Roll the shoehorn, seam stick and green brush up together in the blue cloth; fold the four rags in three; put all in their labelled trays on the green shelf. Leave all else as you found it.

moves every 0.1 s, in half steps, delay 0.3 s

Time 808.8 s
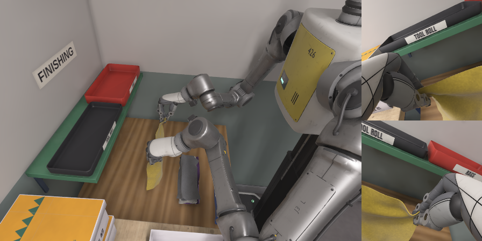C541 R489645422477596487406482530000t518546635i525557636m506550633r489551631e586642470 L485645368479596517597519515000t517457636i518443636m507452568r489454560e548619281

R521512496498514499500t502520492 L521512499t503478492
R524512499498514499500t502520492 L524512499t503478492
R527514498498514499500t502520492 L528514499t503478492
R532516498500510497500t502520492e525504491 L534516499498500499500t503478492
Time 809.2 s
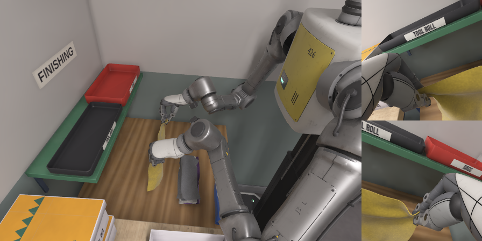C541 R491647422477596487408483535000t518546635i525557636m506550633r489551631e588643468 L487647368479596517597518515000t517457636i518443636m507452568r489454560e550620280

R538516497t502520492e527502501 L537516499t503478492
R541514499500500497500t502520492 L542516498t503478492
R544514499t502520492 L544514499500500497500t503478492e522510492
R542512498t502520492 L542510498t503478492e518506494
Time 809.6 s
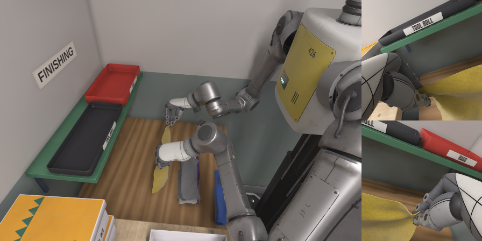C541 R497651421477597489412484544000t518546635i525557636m506550633r489551631e593645464 L493651367479596517597518515000t517457636i518443636m507452568r489454560e554622280

R538512497t502520492 L538510497t503478492
R535508497t502520492 L535510497t503478492
R534508496t502520492 L532508498t503478492
R534508499t502520492 L531506499t503478492
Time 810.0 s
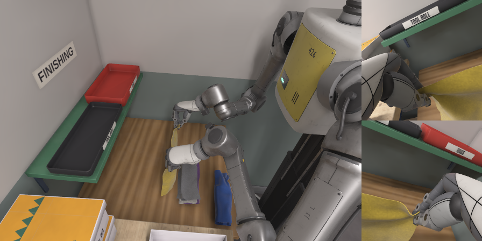C541 R505653421478597488411485544000t518546635i525557636m506550633r489551631e601646465 L501653367480597517597517515000t517457636i518443636m507452568r489454560e559624278

R534506499t502520492 L534506499t503478492
R534506499t502520492e525498507 L536508500t503478492e518504494
R535508497t502520492e527498508 L537508499t503478492
R537510499t502520492 L535508497t503478492
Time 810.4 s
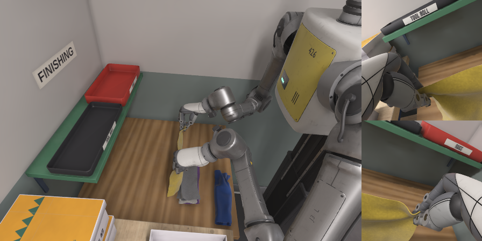C541 R513656420478597488411485544000t518546635i525557636m506550633r489551631e608646465 L508656366480597517597517515000t517457636i518443636m507452568r489454560e564626277

R537508499t502520492 L535506497t503478492
R534504499t502520492 L535506497t503478492
R531502496t502520492 L532504498t503478492
R527502498t502520492 L527502498t503478492
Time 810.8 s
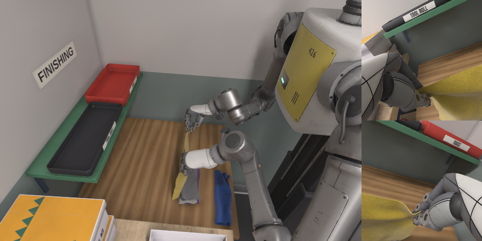C541 R519657420478597488411485544000t518546635i525557636m506550633r489551631e615646467 L514657366480597517597517515000t517457636i518443636m507452568r489454560e568627276

R523500500t502520492 L523500500t503478492
R520498500t502520492 L520498500t503478492
R518498499t502520492 L518496499t503478492e502498497
R517496498t502520492 L516494500t503478492
